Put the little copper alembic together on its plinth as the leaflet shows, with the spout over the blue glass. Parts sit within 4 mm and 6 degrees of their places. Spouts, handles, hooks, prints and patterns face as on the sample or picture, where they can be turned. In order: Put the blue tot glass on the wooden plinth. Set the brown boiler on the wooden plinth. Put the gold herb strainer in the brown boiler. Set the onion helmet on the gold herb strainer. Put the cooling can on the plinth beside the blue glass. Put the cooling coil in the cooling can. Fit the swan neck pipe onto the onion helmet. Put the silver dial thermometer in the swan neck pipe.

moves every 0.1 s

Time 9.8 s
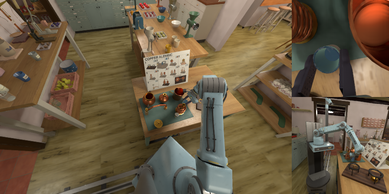C557 R585685360452587488475500597036e573587318

hold
R501492499500497500500
R504485499500493500500
R509483498500485500500
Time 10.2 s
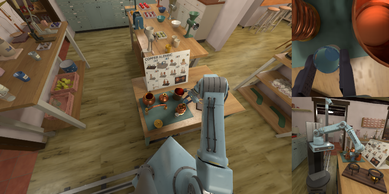C557 R586682360453587485470500595035e573585317

R513486497500477500500
R517489497501471501500
R518492496501468501500
R519494496501468500500
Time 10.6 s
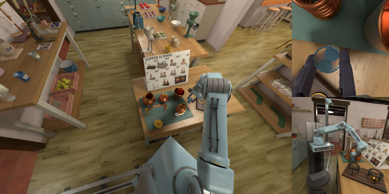C557 R592677359462587468435499576035e577587317

R519496497500468500500e500512503
R519497497500468500500
R519498497500468500500
R519498497501468500500
